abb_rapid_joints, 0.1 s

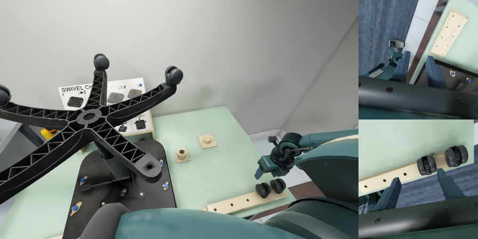R joints 66 93 -116 108 -108 43 -143, 236 -479 166, 0 0 -100, -25 -97 0, 66. L joints 46 121 -77 130 90 -56 -78, 197 473 336, 0 0 -100, 100 0 0, 30. Torso joints 433. Base. Head -22 44. Camera 105 -31 765, 67 -28 -69, -38 -92 0
T_ROB_R: MoveAbsJ [66.2,93.0,-116.5,108.0,-108.4,42.6,-143.1], vmax, fine, tool0;
T_ROB_R: g_MoveTo 66.5;
T_ROB_L: MoveAbsJ [45.6,121.2,-77.4,130.5,89.7,-55.7,-78.1], vmax, fine, tool0;
T_ROB_L: g_MoveTo 29.8;
Set_torso [433.3];
Set_base [0.0,0.0,0.0];
Set_head [-22.4,43.7];

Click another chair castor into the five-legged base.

T_ROB_R: MoveAbsJ [60.9,88.4,-120.2,101.4,-109.3,32.8,-146.4], vmax, fine, tool0;
Set_base [0.1,0.1,0.0];
Set_head [-22.3,43.8];
